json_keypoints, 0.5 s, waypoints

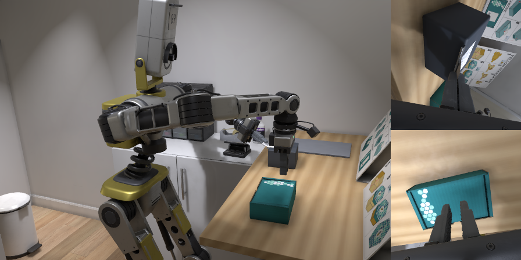R 515 -28 1003, 0 0 -100, 7 -100 0, 16. L 353 359 946, 84 -39 -37, 41 4 91, 0. Base. Camera 715 -1043 1450, -42 86 -29, 90 43 -4
{"right": {"points": [514.9, -28.6, 1123.0, 513.7, -10.6, 1003.0, 516.0, -46.1, 1003.0]}, "left": {"points": [251.6, 406.4, 990.0, 357.0, 359.7, 955.3, 348.6, 359.0, 936.9]}, "base": [0.0, 0.0, 0.000]}

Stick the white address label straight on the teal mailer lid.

{"right": {"points": [514.6, -28.7, 1123.4, 513.4, -10.6, 1003.5, 515.8, -46.2, 1003.4]}, "left": {"points": [278.3, 378.7, 1028.4, 386.3, 331.8, 1002.8, 379.7, 331.3, 984.0]}, "base": [0.1, -0.1, 0.000]}
